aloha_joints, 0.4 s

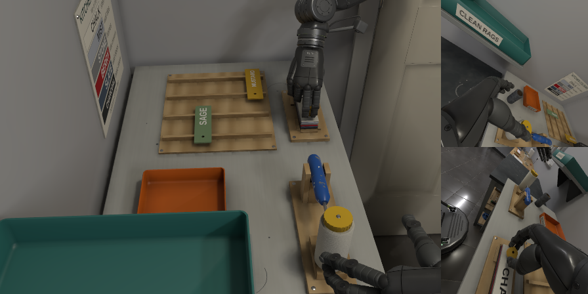R joints -33 65 22 110 95 -61 -56, 298 -401 55, 0 0 -100, 57 82 0, 19, tips 14 30 124, 24 63 125, 6 65 125, -10 42 56, -22 42 51. L joints 29 27 -17 103 69 -60 58, 510 77 233, -6 -94 -33, -98 0 19, 96, tips 15 12 123, 21 -106 124, 4 -106 125, -13 -107 122, -28 -104 102. Torso joints 395. Base. Camera 809 358 721, -27 -71 -66, -93 38 -3
[0.504, 0.474, -0.297, 1.804, 1.206, -1.053, 1.015, 1.00, 0.015, 0.012, 0.123, 0.021, -0.106, 0.124, 0.004, -0.106, 0.125, -0.013, -0.107, 0.122, -0.028, -0.104, 0.102, -0.583, 1.126, 0.382, 1.915, 1.661, -1.059, -0.974, 0.20, 0.014, 0.030, 0.124, 0.024, 0.063, 0.125, 0.006, 0.065, 0.125, -0.010, 0.042, 0.056, -0.022, 0.042, 0.051, 0.395, 0.000, 0.000, 0.000]

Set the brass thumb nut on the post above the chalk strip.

[0.502, 0.474, -0.298, 1.803, 1.204, -1.052, 1.014, 1.00, 0.015, 0.012, 0.123, 0.021, -0.106, 0.124, 0.004, -0.106, 0.125, -0.013, -0.107, 0.122, -0.028, -0.104, 0.102, -0.570, 0.729, 0.470, 2.228, 0.808, -1.134, 0.090, 0.05, 0.017, 0.045, 0.119, 0.023, 0.056, 0.123, 0.006, 0.057, 0.123, -0.010, 0.042, 0.056, -0.022, 0.042, 0.051, 0.396, 0.000, 0.000, 0.000]
